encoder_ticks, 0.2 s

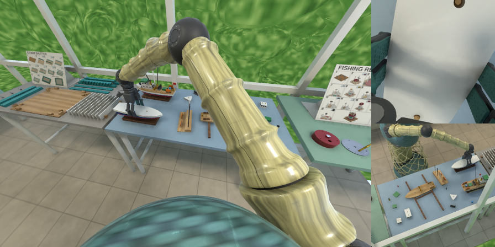R joints 119 -12 37 66 -31 -61 -22, 837 207 879, -1 -1 -100, 93 -37 0, 97. Torso joints 558. Base. Camera 131 -13 1409, 70 -12 -71, -16 -99 0
3400,1907,2468,2793,1696,1357,1793,97,558,0,0,2048

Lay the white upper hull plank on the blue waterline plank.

3395,1904,2464,2793,1695,1363,1795,87,558,0,0,2048
